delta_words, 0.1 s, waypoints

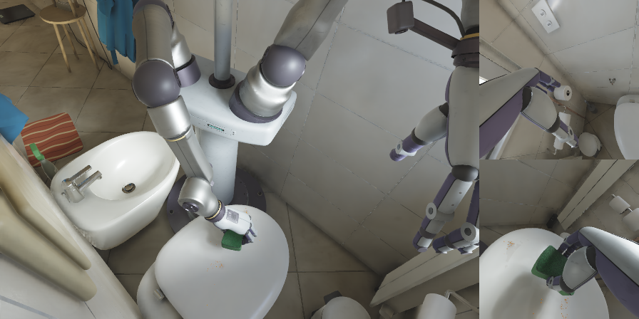R 43 853 382, 1 100 -1, 99 -1 -13, 47, tips 17 18 137, 25 82 138, 6 82 138, -14 78 134. L 233 277 182, 0 100 0, 5 0 100, 106, tips 17 12 136, 28 -115 137, 6 -116 138, -18 -116 134. Camera 1380, 5 78 63, 100 -6 0

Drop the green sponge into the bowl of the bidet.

R right 33 down 15 away 58 ccw 4 close 16t499507500i500497500m500498499r500498500 L right 0
